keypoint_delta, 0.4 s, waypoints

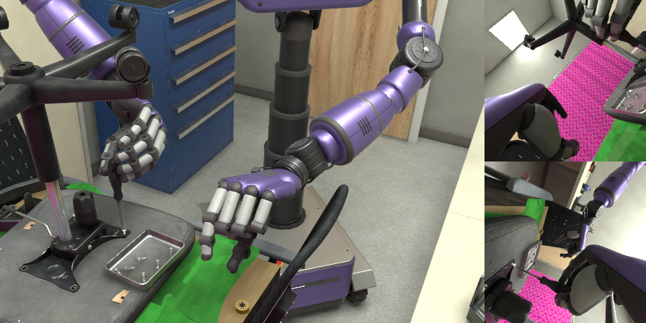R -283 684 1080, -32 23 -92, 94 -5 -34, 26, tips 26 55 218, 36 106 219, 7 107 218, -21 102 213, -48 106 191. L -24 759 866, -33 66 -68, 53 72 44, 45, tips 27 -33 218, 27 -132 220, 11 -76 130, -17 -70 116, -37 -68 104. Camera 1605, 1 52 86, 100 -2 0

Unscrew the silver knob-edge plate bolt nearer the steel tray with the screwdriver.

R541500480450499544411500535t502528492i499481493m500492497r500500500 L500500500t500500500i500500500m500500500r500499500l500500500
